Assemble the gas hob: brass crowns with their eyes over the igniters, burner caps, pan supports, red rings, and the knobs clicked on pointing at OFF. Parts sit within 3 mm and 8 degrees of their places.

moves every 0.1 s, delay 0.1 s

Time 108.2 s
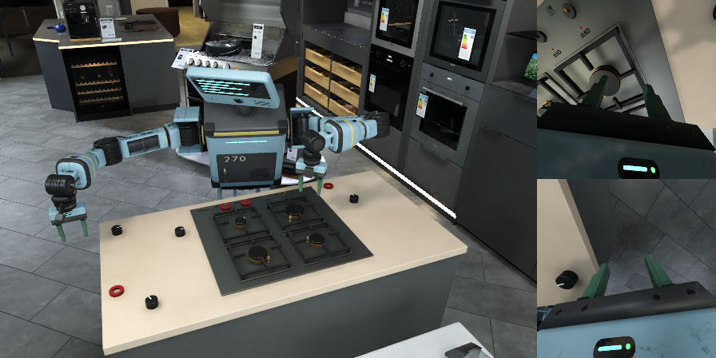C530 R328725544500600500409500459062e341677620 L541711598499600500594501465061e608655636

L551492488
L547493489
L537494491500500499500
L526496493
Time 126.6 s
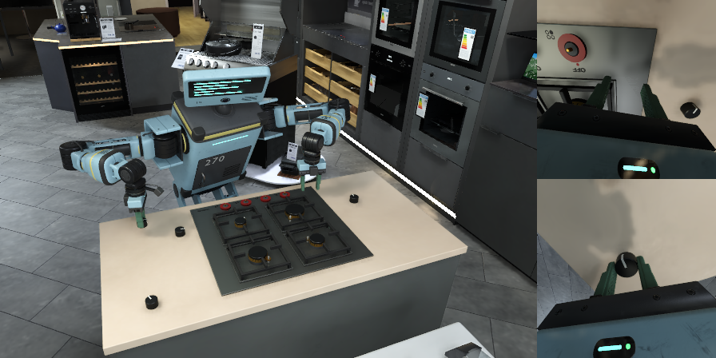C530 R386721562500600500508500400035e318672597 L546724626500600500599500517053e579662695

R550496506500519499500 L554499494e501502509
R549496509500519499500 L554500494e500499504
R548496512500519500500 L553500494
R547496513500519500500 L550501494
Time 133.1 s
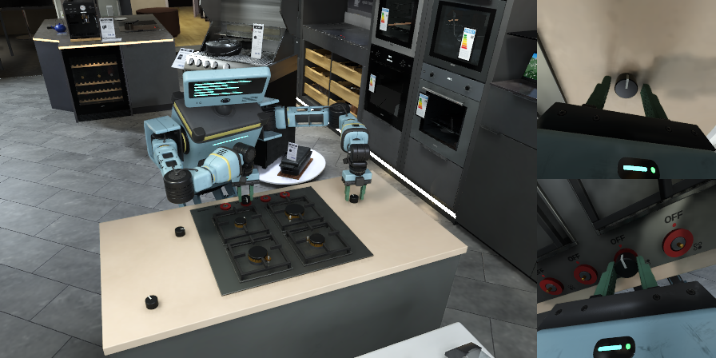C530 R476729612501600500402501479035e423679556 L590733621500600500599500516053e580668696

R499498500500499501516 L499499500500500500470
hold
hold
hold
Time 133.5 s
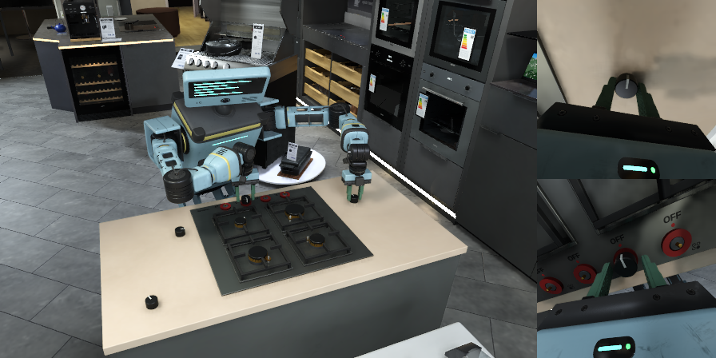C530 R475728612501600500402501479051e423679556 L589732621500600500599500516036e580668696

hold
hold
R500494500 L500494500500501500500
R499488497 L498487501500503500500
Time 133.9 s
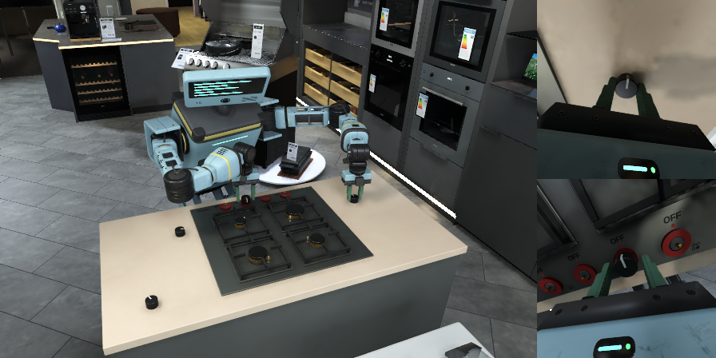C530 R476728612500600500402500478051e423679556 L589733621500600500599500516036e580668696

R494482486499499500500 L493482501500508500500
R488481474 L488482501500514500500
R482486462499498500500e462489490 L485487501500517500500
R479494455498498500500 L484494502500518500500
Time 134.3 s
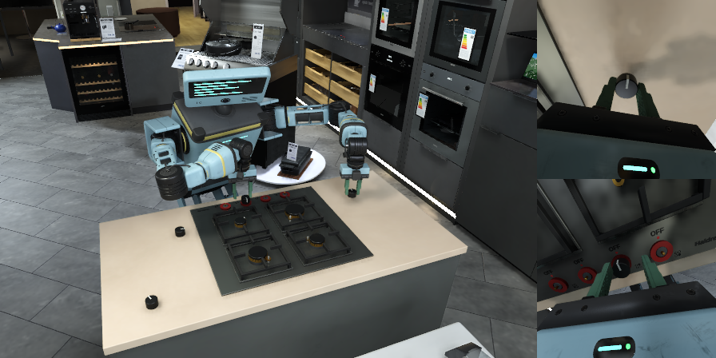C530 R472720604500600499403500477051e418675554 L586725621500600500600500500036e580666697

R478498451498498500500 L484497502500519500500
R479498452498498499500 L485497502501519500500
R478498451498498499500 L484497502501519500500e499494502
R478499451498498500500 L484498502500519500500e500496502
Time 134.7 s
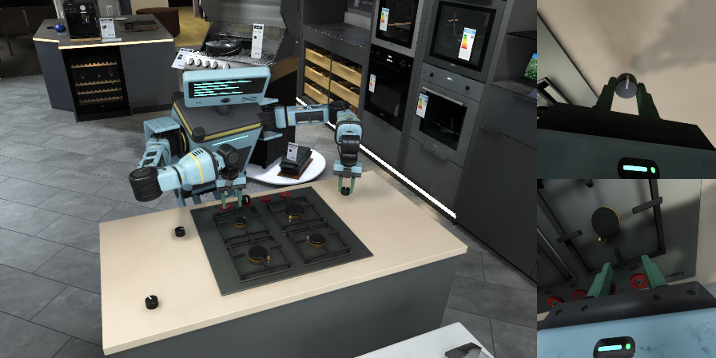C530 R463719584502600496403501474051e397674551 L579724622500600500596500472036e580665698

R478499451497498500500 L484497502500519500500e500499502
R478500452497498500500 L484498502500519500500e500500501
R478500452498498500500 L484498502500519500500e500500500
R479499451498498499500 L485497501500519500500e500499501
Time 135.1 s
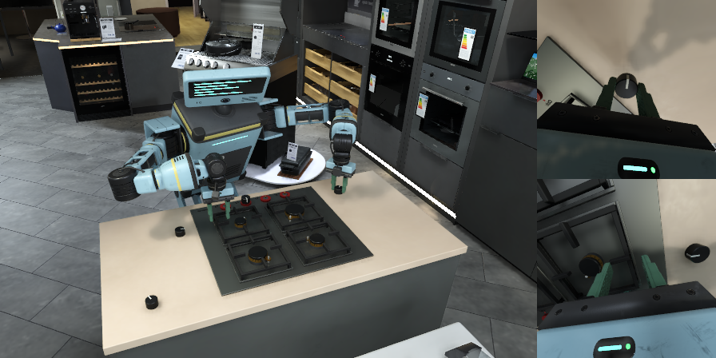C530 R454719565502600494404500471051e379674552 L573723623500600500586500449036e580664699

R479500451498498499500 L485498501500519500500e500499500
R478501451497498500500 L484498502500519500500e500499500
R478501451497498500500 L483498502501519500500e500498500
R478502452498498499500 L484498502501519501500e500498499
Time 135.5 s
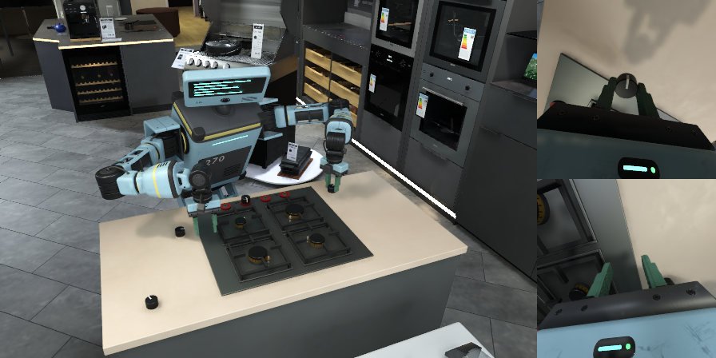C530 R444719541503600491405500468051e367675555 L565721624501600500565499424036e580664699

R478502451498498499500 L484498502500519501500
R479501452497497499500 L484498501500518500500
R478502452 L485499502500518500500
R478502451498498500500 L484497502500519500500
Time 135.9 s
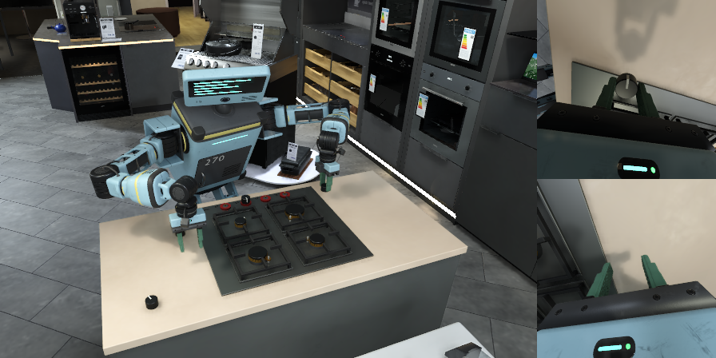C530 R435719522505599488406500465051e362675557 L559721624500600500544500410036e579663698

R478503452497498500500 L484498502500519500500
R478503452497498499500 L484498501500519500500
R479503451497498499500 L484498501500519500500
R479504452497498499500 L484498502500519500500e499495497
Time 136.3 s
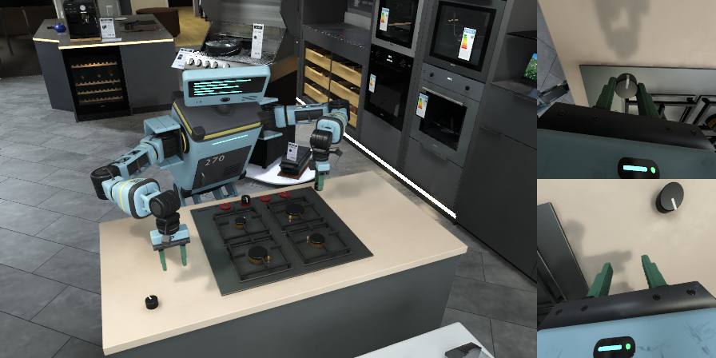C530 R424721499506599486407500462051e363676556 L551720625500600500513500401036e579663697

R480504453498498500500 L484499502500519500500
R481503456498498500500 L485498502500519500500
R485501464497498499500 L485498502500519500500
R490501474 L484499502500519500500
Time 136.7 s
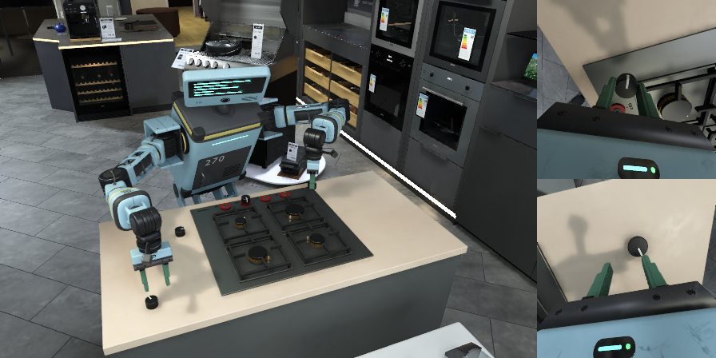C530 R415722479508598483409500459051e370676554 L545719626500600500484500401036e579662695

R495500484 L484499502500519500500
R498500492 L484499502500519500500
R499500497 L484498501500519500500
L484498501500519500500
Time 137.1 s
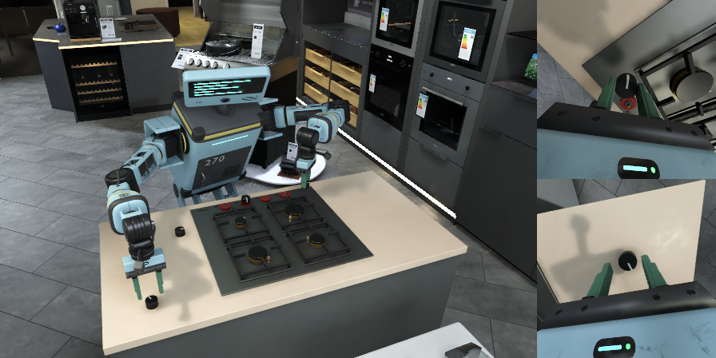C530 R413723473508598482409500459051e376676552 L538719627500600500460500409036e578662692

L484499502500518500500e498496493
L484499502500519500500e498495493
L484499502500519500500
L484499502500519500500
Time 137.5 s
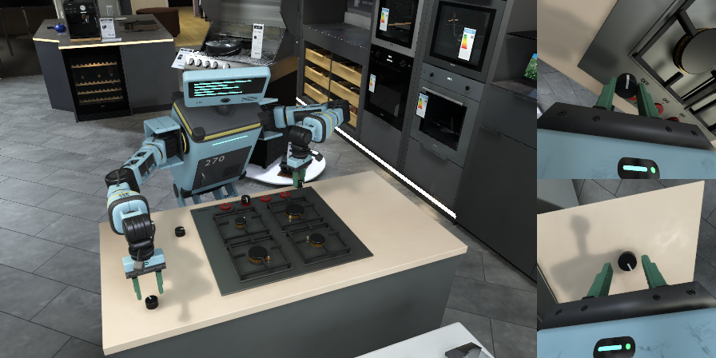C530 R413723473508598482409500459051e376676552 L531718627500600499432500426036e578661689

L484500502500519500500
L484499502500519500500
L484499502500519500500
L484499502500519500500
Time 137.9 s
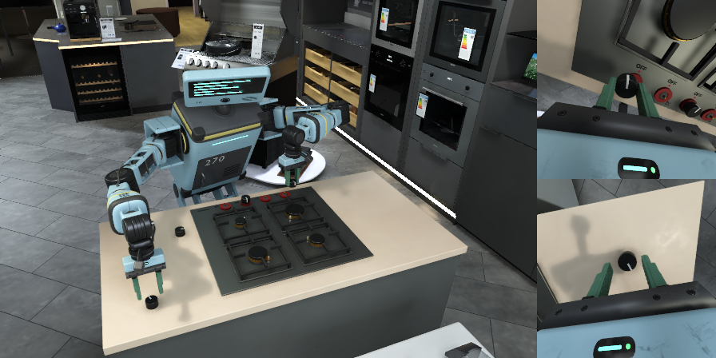C530 R413723473508598482409500459051e376676552 L524718628500600499414500449036e577661684

L485501501500518500500e496498489
L486504501500517500500e496499489
L490508501500511500500e498503492
L495509501500505500500e499505495
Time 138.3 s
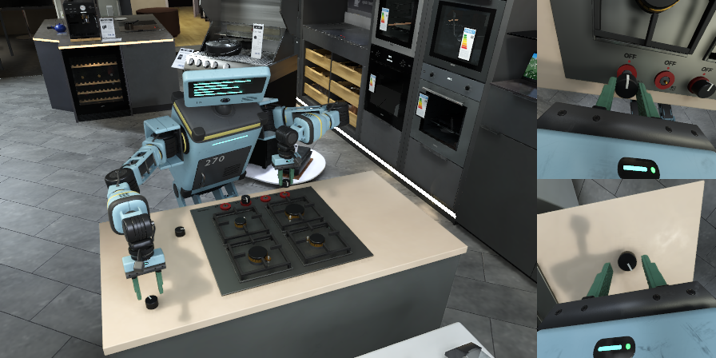C530 R413723473508598482409500459051e376676552 L517719629500600499404500473036e575660680

L499508501e500502499
L500503500500501500500e500500500
Re499497500 L500501500
hold
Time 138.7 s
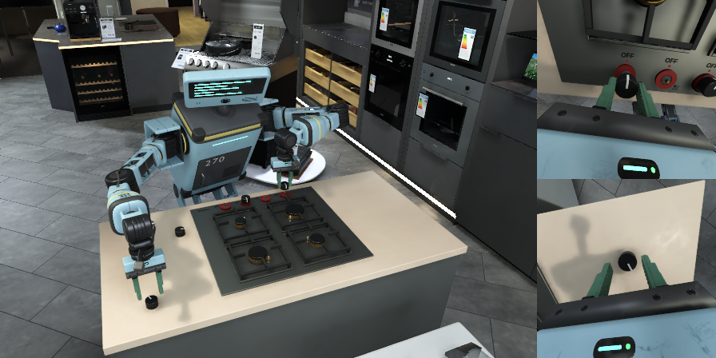C530 R413723473508598482409500459051e376677552 L517721629500600500403500476036e575661679

hold
hold
L501504500500499500500
L501509501
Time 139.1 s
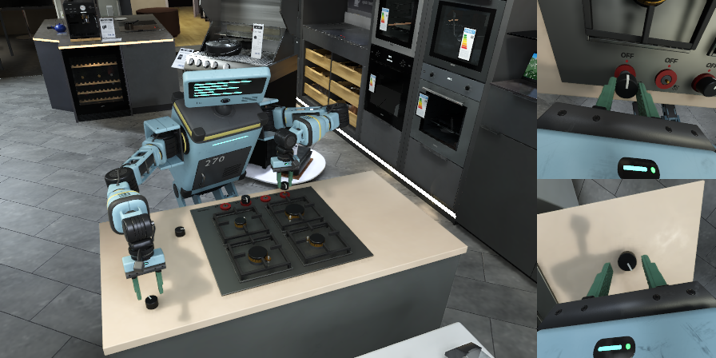C530 R413723473508598482409500459051e376675552 L517721629500600500403500476036e575661679

L501512501
L501513500
L501512500
L500510500
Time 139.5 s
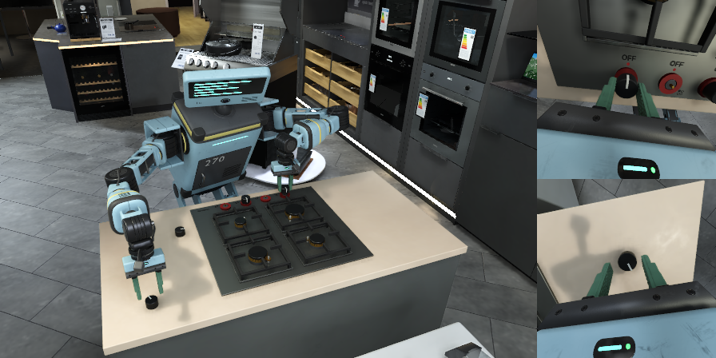C530 R413723473508598482409500459051e376675552 L517727629500600500403500475036e575664678

L500507500
hold
L500503500
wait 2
L500506500
L500509500
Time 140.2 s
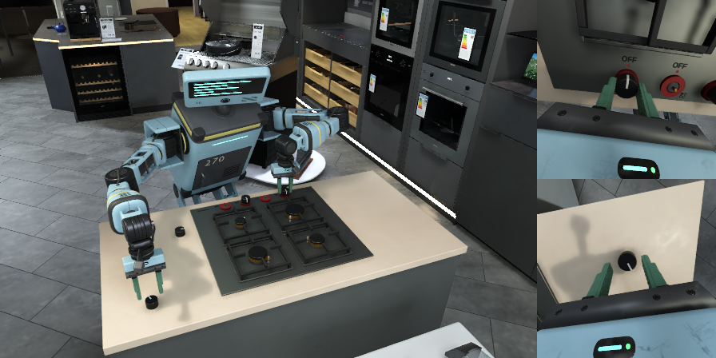C530 R413723473508598482409500459051e376675552 L517729629500600500403500475036e576666678

L500513500
L500516500
L500516500
L500517500501499501500
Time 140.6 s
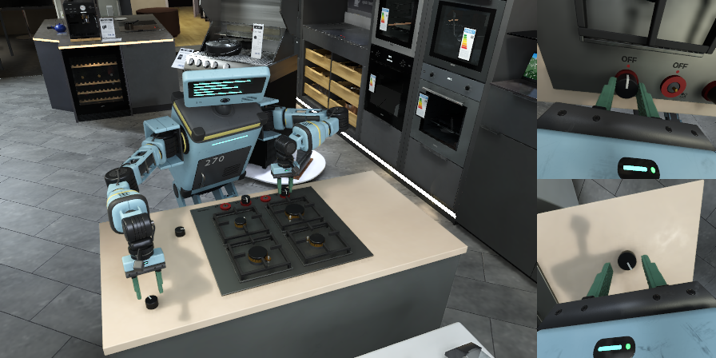C530 R413723473508598482409500459051e376675552 L517729629501600499403501475036e576666678

hold
L500515500
L500510500
L500505500
L500504500
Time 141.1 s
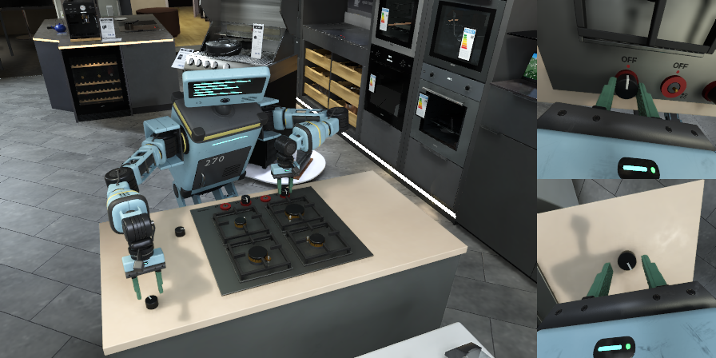C530 R413723473508598482409500459051e376675552 L517729629501600499403501475036e576666678

hold
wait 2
L500502500
L500500500
L500499500
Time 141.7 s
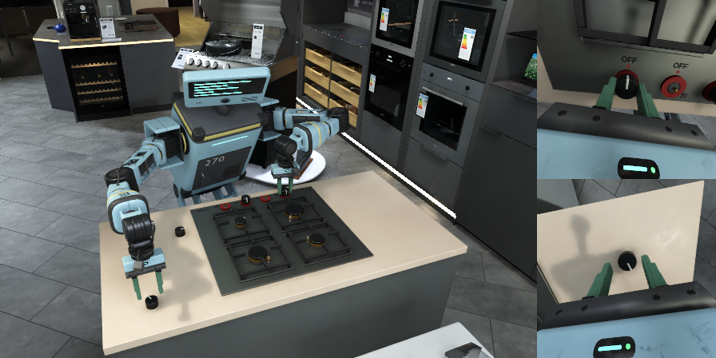C530 R413723473508598482409500459051e376675552 L517729629501600500403500475036e576666678

L500498500
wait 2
R500505500
R500510500
R500515500
R500517500
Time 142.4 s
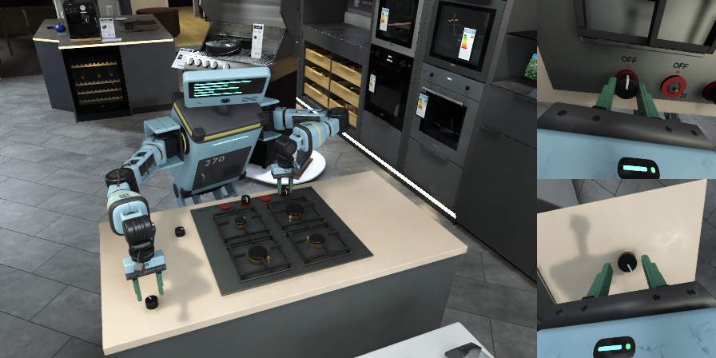C530 R413725473508598482409500459051e376676552 L517729629501600500403501475036e576666678

R500515500
R500510500
R500506501
R500503501
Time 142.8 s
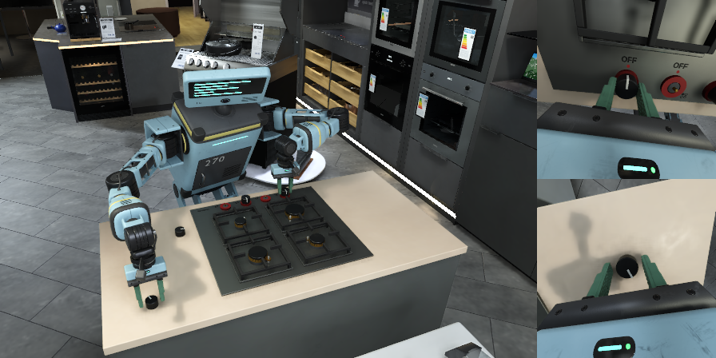C530 R413731473508598482409500459051e376679552 L517729629501600500403501475036e576666678

R500501500
hold
hold
R500500500500499500472 L500498500500499501516
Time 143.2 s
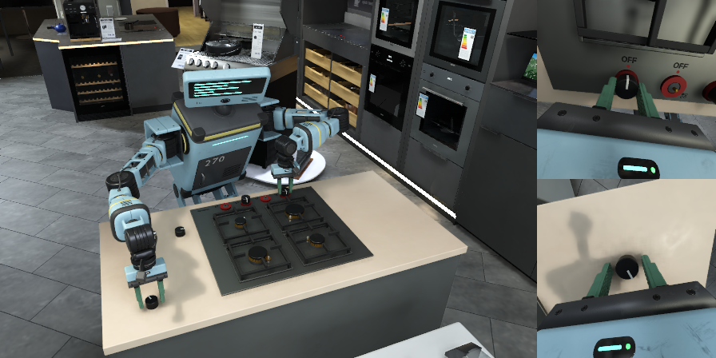C530 R413731473508598482409500459051e376679552 L517729629501600500403501475036e576666678

hold
R500500500500500500500
hold
hold
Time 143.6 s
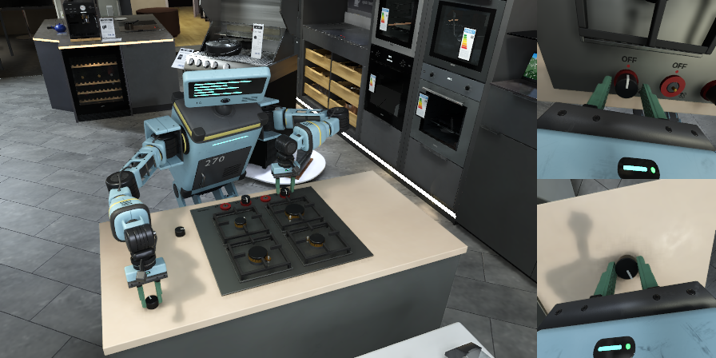C530 R413731473508598482409500458035e376679552 L517729629500600500403500475052e576666678

hold
R500494501500500500490 L500494501
R501487503500498500500 L502487502500498500500
R504482511500493500500 L509479507500494500500
R507482521500488500500 L518475514500489500500
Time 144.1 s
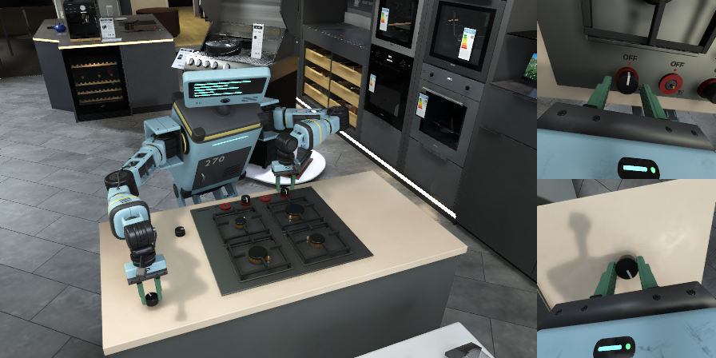C530 R413728474509598482410500456035e375678553 L518725630500600500404500472052e576665679

R508486527500484500500 L525479519500485500500e508489538
R509492530501482500500 L529486522501483500500e508493543
R510496531501481500500 L531489524501481500500
R511497531501481500500 L531490524500481500500
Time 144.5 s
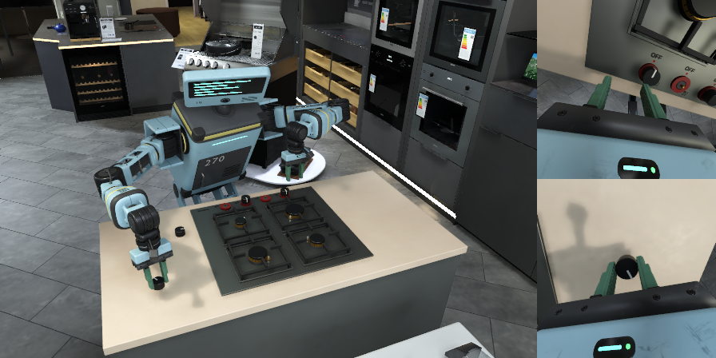C530 R417723486512598484424499436035e366676555 L529717638499600500413499451052e579661694

R510496531501481500500 L531489523500481499500
R510497532501481500500 L532490524501481500500
R510497531501482499500 L531491524500481500500
R510497530501482499500 L531491524500481500500
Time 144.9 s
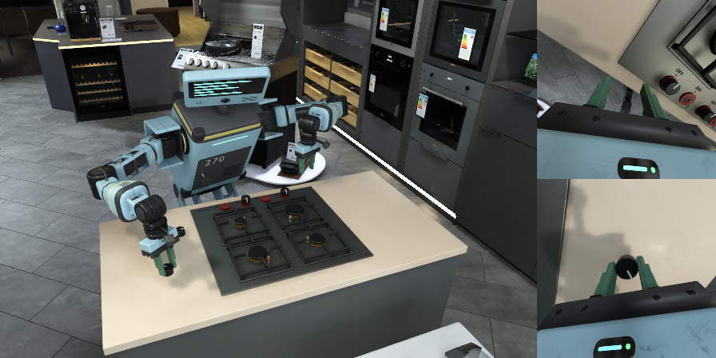C530 R421721500516598489445499416035e358677558 L542712649499600500431499428052e579663714

R510497531501481500500 L531491523501481499500
R509497531500481500500 L531492523501481499500
R510497530500482500500 L531493523500482500500
R510497530501482500500 L530493523500482500500
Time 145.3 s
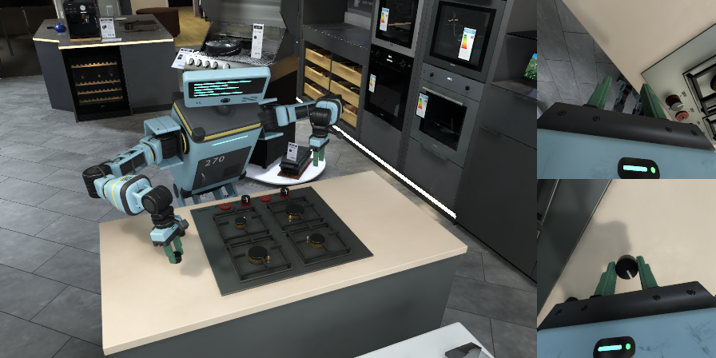C530 R426720513519598493470499405035e354677560 L556709659500600500454500411052e577667730

R510497531501481500500 L526494520500484500500
R510497531501481500500 L521495516500487499500
R510498531501481500500 L513497510500492499500
R510498531500481500500e498496501 L506499504501496500500
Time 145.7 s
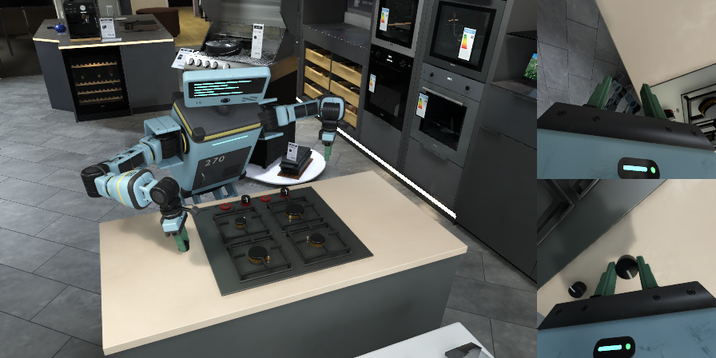C530 R430718526520598499498500400035e352677561 L566706667500600499474499403052e573671741

R510498530500481500500 L502500501
R510497531501481500500 L500500500500500500500
R510498531501482500500
R510498531500482499500
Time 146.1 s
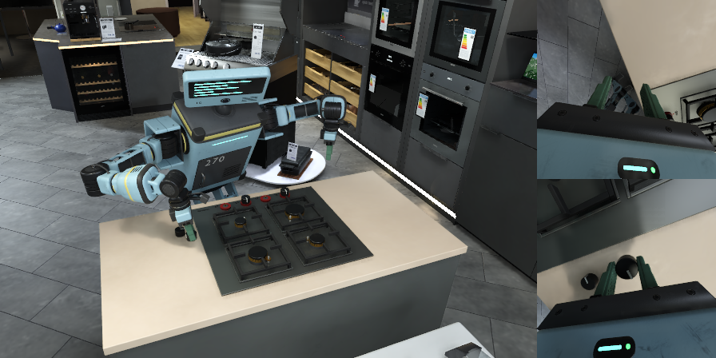C530 R434718540519598505527500404035e352676561 L567706668500600500476500403052e572671742

R510498531500481499500
R510498531501481500500
R510499531501482500500
R510499531500481500500
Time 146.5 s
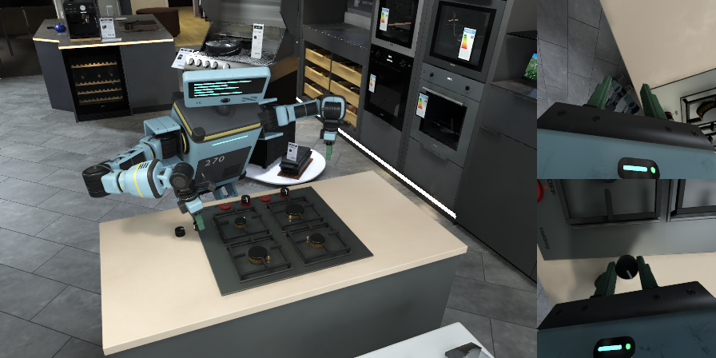C530 R439717553517598510553500415035e354676560 L567706668500600500476500403052e572671742

R510499530500481500500
R510499531501481500500
R510499531501482500500e516498493
R510499531500482500500e516496493 Le499499500
